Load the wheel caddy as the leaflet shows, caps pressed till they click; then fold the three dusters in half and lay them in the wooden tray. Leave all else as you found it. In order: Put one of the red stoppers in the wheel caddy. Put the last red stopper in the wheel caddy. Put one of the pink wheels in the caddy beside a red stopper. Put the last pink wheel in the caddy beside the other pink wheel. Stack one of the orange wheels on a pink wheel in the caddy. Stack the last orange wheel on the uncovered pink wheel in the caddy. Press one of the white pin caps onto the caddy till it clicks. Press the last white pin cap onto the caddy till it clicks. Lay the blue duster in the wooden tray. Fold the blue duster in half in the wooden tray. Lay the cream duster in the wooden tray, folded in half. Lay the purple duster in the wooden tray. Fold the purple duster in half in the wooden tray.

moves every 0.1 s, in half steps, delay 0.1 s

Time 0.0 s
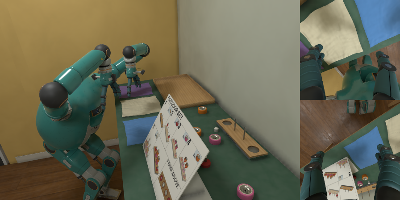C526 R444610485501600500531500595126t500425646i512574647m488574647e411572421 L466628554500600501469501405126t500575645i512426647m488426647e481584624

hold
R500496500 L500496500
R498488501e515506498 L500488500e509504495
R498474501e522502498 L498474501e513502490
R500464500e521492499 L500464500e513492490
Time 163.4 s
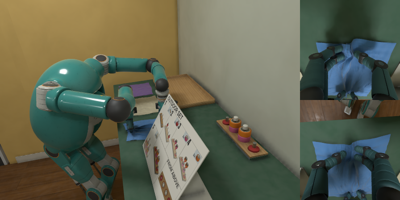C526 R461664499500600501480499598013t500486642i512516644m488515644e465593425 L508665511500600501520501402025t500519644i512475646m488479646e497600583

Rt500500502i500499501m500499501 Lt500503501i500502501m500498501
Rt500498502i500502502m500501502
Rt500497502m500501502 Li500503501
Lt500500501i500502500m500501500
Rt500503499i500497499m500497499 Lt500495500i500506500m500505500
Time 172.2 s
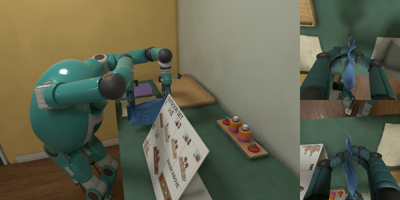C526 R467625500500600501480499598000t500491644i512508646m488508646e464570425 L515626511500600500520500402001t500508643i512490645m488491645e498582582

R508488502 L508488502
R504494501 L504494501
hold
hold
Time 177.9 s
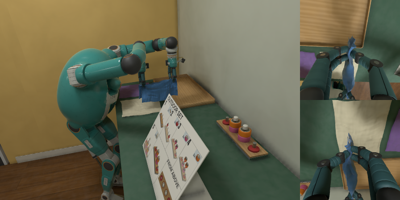C526 R480623562500600501480499598000t500491644i512508646m488508646e475568487 L528624573500600500520500402001t500508643i512490645m488491645e509580643

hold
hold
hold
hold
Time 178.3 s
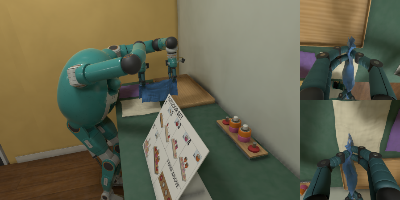C526 R480623562500600501480499598000t500491644i512508646m488508646e475568487 L528624573500600500520500402001t500508643i512490645m488491645e509580643

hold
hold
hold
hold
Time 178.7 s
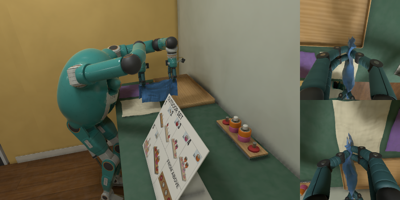C526 R480623562500600501480499598000t500491644i512508646m488508646e475568487 L528624573500600500520500402001t500508643i512490645m488491645e509580643

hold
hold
R502500500 L502500500
R512498500500500498500 L513498498500500498500
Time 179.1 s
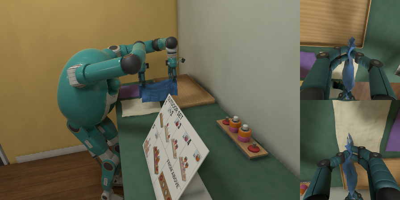C526 R480623562500600501480499598000t500491644i512508646m488508646e475568487 L528624573500600500520500402001t500508643i512490645m488491645e509580643

R524494501 L525494499
R543492501501500494500 L544492497501500496500
R557492501502500492500 L558492496502500492500
R563492501500500492500 L562492496502500492500
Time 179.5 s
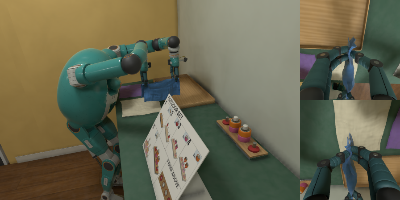C526 R485622562502600501480499598000t500491644i512508646m488508646e475568488 L533623572502600500520500402001t500508643i512490645m488491645e509579641

R565494501500500492500 L564492497500500492500
R563496503502500492500 L564494497500500492500
R563498503502500492500 L564498499502500490500
R563500501500500492500 L564500497502500490500
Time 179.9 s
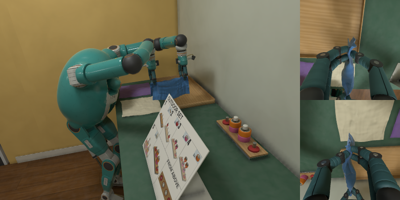C526 R497620562507600501480500598000t500491644i512508646m488508646e476569490 L545622572506600501520500402001t500508643i512490645m488491645e510578636

R563502501500500490500e503498513 L564500497500500492500
R563506501500500490500e505496517 L562504498498500491500
R563506501500500492500 L563506501498500491500
R561510500500500492500 L564510499500500492500
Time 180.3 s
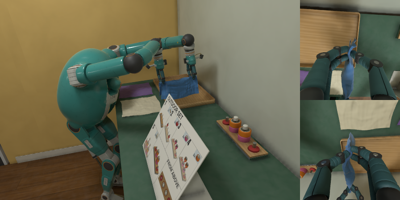C526 R513621563514599501480501598000t500491644i512508646m488508646e477569493 L561622571513599501520499402001t500508643i512490645m488491645e510577629

R561512500500500492500 L562510498500500490500
R555514499499500494500 L555512499500500492500
R545512499499500494500 L547512501499500494500
R533510499499500494500 L535510499499500494500
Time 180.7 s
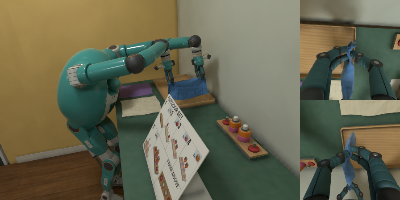C526 R526623562518598501480503598000t500491644i512508646m488508646e478571498 L574624571518598501520497402001t500508643i512490645m488491645e510578621

R521506498 L523506499
R510502500
R504500501
hold
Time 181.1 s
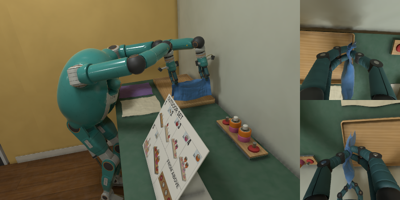C526 R531624562520598500480504598000t500491644i512508646m488508646e479572499 L579626571520598501519497402001t500508643i512490645m488491645e509578616

hold
L500500500
hold
hold
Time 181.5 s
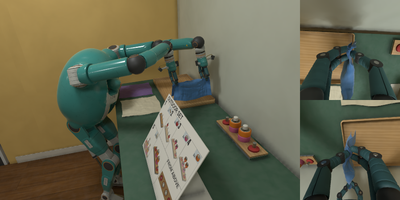C526 R531624562521598500480504598000t500491644i512508646m488508646e479572499 L579626571521598501519497402001t500508643i512490645m488491645e509578617

hold
R500506500498500500500 L500506500498500500500
R500514502 L500514500
R497524504496502499500 L501524504496500499500
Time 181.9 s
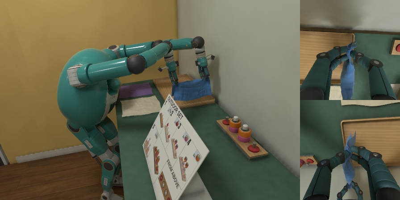C526 R531624562521598500480504598000t500491644i512508646m488508646e479573500 L579626571521598501519496402001t500508643i512490645m488491645e509579617

R497530505496502499500 L501528506494500499500
R496530509494500499500 L498530510494500499500
R497526514492500498500 L498526512492502498500
R496522518492500498500 L496524518492502498500
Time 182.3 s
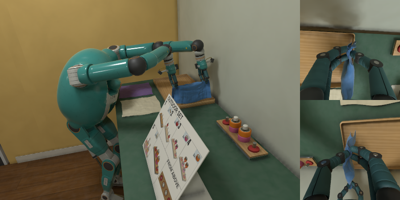C526 R531630563522598497481507598000t500491644i512508646m488508646e480575501 L579632572522598497519493402001t500508643i512490645m488491645e510582622

R495520524490500498500 L497520524490500498500
R494520527490502498500 L496518528490500498500
R494518529490502498500 L496518530488502500500
R494518529490502498500 L494518529490502500500
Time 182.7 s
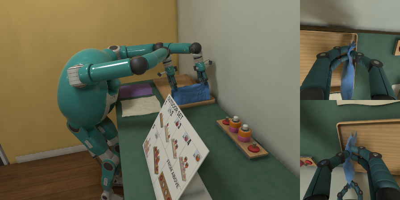C526 R530635568523597490482514597000t500491644i512508646m488508646e481576508 L578636577523597490518486403001t500508643i512490645m488491645e510586633

R494518529490500498500e501498545 L494518529490502498500
R494518529490500498500 L494518527490500498500
R494518527491500496500 L496520528490500498500
R495520525492502498500 L497520526492502498500
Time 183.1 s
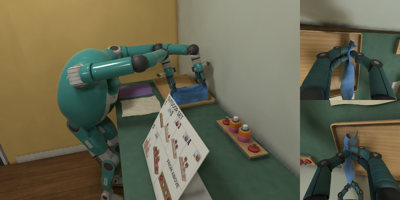C526 R529639574524596483483522596000t500491644i512508646m488508646e481577518 L577640583524596483517478404001t500508643i512490645m488491645e509589644

R495520524492502498500 L495520525492502498500
R495520524492500498500 L495520525492500498500
R495520525492500498500 L497520526492500500500
R495518524492500498500 L498518522492500500500
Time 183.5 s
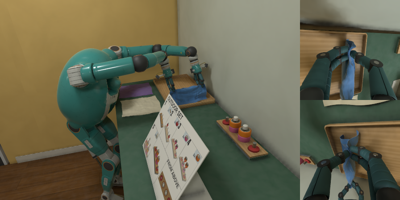C526 R528643579525594477484528595000t500491644i512508646m488508646e480579526 L576644588525594477516472405001t500508643i512490645m488491645e507593652

R496516518494500499500 L496516518494500499500
R498510512496500499500 L498512512496502499500
R498506508 L498508508
R499504506 L499504504498500500500
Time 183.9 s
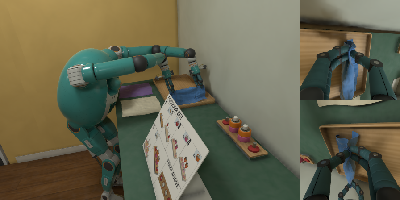C526 R527646583526593472484532593000t500491644i512508646m488508646e479581533 L575648592526593473516468407001t500508643i512490645m488491645e505595657

hold
hold
L500500500
hold
hold
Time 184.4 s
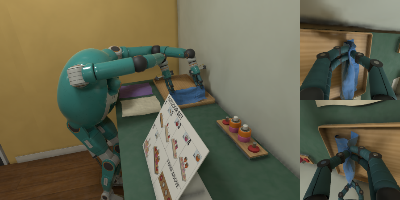C526 R527647584526592472484532593000t500491644i512508646m488508646e479582534 L575648593526592472516467407001t500508643i512490645m488491645e505595658

R499500506498500500500 L499500506
R498500512 L498500512498500500500
R498500520496502499500 L496500520496500499500
R495502524494502499500 L497502524494500499500
R495504525492500498500 L497504526494500499500
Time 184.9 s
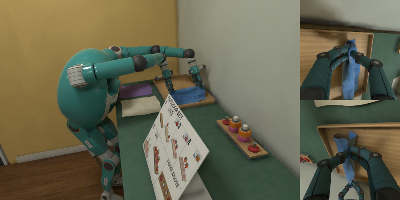C526 R527647586526592471485534593000t500491644i512508646m488508646e478582537 L575648595526592471515466407001t500508643i512490645m488491645e503595661

R495504525494500499500 L496504528494502499500
R494504527494500499500 L494504527494502499500
R495506525 L495506525494500499500
R496508522496500497500 L496508522
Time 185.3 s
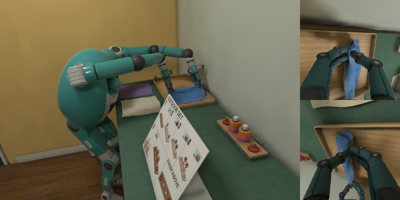C526 R526648591526590466486538591000t500491644i512508646m488508646e475584546 L574649601527590466514462409001t500508643i512490645m488491645e500596667

R496508518 L496508518498500500500
R497506514498500500500 L498506512
R498504508 L500504510498500500500
R499502504
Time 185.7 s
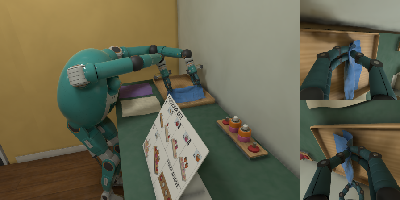C526 R525649595527589464486540590000t500491644i512508646m488508646e472586552 L573651605527590465514460410001t500508643i512490645m488491645e498597670

hold
hold
hold
hold
R499502506 L499504504
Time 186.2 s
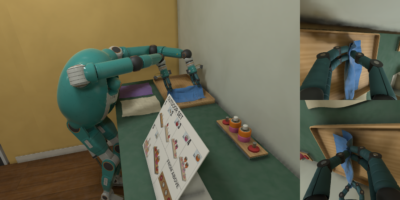C526 R525650596527589464486540590000t500491644i512508646m488508646e472586553 L573651605527589464514459410001t500508643i512490645m488491645e498597671

R498506510502500498500 L498506510502500498500
R497510516505498497500 L497510516505500497500
R494514519505498495500 L494514519505498495500
R493516523505498495500 L496516522505498495500
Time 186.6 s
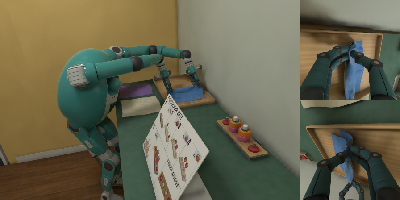C526 R524651598528590466486539591000t500491644i512508646m488508646e472587554 L573652607528590466514461409001t500508643i512490645m488491645e497597672

R495516524505498497500 L496516522507498497500
R496516522507500497500 L496518522507498497500
R496518520507500497500 L496520522505498497500
R496518520505498497500 L496518520503500496500
